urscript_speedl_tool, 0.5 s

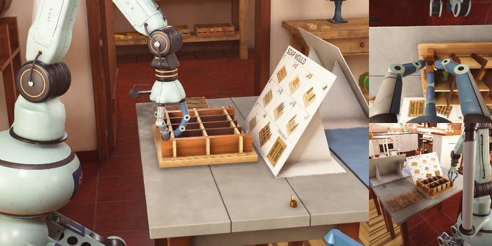R -57 527 1533, 1 100 0, 42 -1 91, 22, tips 0 -20 146, 16 9 146, -16 10 146. Base. Camera 622, -1 31 95, 100 3 0

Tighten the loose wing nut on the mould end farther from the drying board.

speedl(in_tool([0.000, 0.000, 0.000, 0.00, 0.00, 0.00]), a=5)
rq_move(216)
set_thumb([0.000, -0.001, 0.005])
set_index([0.006, 0.005, 0.005])
set_middle([-0.004, 0.002, 0.006])
set_base([0.000, 0.000, 0.000])
